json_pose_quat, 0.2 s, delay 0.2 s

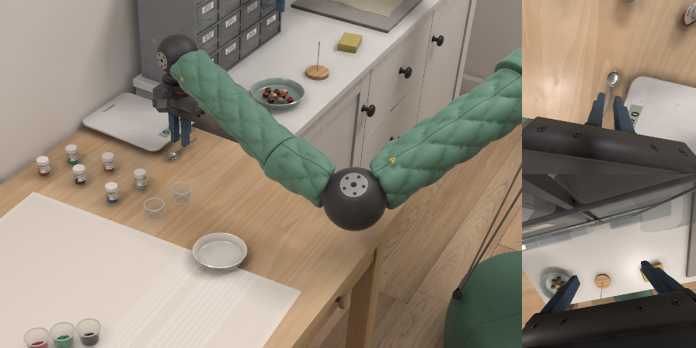R 775 132 959, 0 0 -100, 0 -100 0, 110. L 796 583 787, 0 0 -100, 100 -1 0, 17. Camera -173 1881 1856, 41 -70 -58, -85 -52 3
{"right": {"position": [0.775, 0.132, 0.959], "rotation": [0.001, 1.000, 0.000, -0.001], "gripper": 0.110}, "left": {"position": [0.796, 0.583, 0.787], "rotation": [0.001, 0.710, 0.705, 0.001], "gripper": 0.017}}

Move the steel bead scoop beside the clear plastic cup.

{"left": {"position": [0.796, 0.584, 0.763], "rotation": [0.000, 0.710, 0.704, 0.000]}}
